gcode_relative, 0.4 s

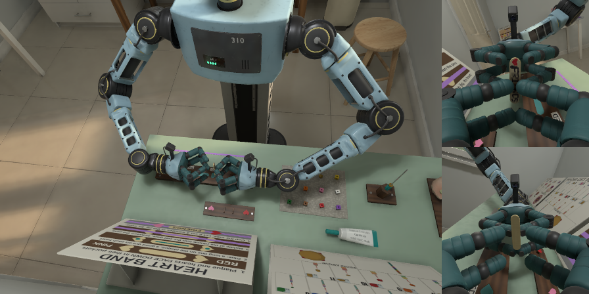R 397 1 109, -10 99 -1, 96 10 26, 20, tips 19 -18 110, 19 18 109, -19 18 109, -19 -18 109. L 402 8 92, 10 -99 -3, -95 -9 -30, 2, tips 19 8 109, 19 -9 109, -19 -7 108, -19 7 108. Base. Camera 726 203 862, -46 -22 -86, -26 96 -10

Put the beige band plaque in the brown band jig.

T1 G91 G1 X-0.3 Y0.7 Z-0.2 A0.0 B0.0 C0.0 S19.4
T2 G91 G1 X0.1 Y-0.9 Z0.3 A-0.4 B0.1 C0.0 S0.0
